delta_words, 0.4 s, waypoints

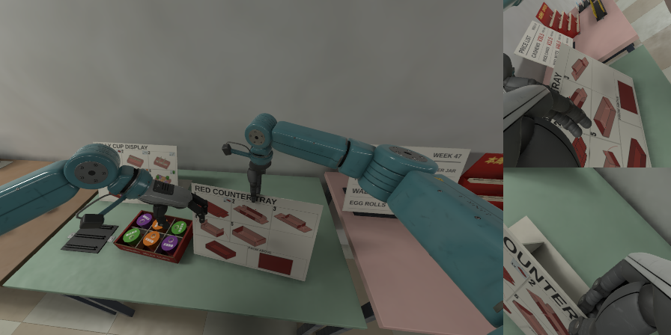R 7 412 348, -6 82 -57, 10 58 81, 0, tips 16 39 124, 21 52 124, 5 51 125. L -175 385 246, -1 100 0, -96 -1 -26, 72, tips 15 -3 124, 21 -91 126, 4 -90 125. Base. Camera 1488, 0 64 77, 100 0 0

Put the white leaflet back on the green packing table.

R right 4 down 13 away 17 tipaway 3 cw 1t502530485i499484492m500491495 L right 0 open 1t500500500i500500500m500500500 B500500500
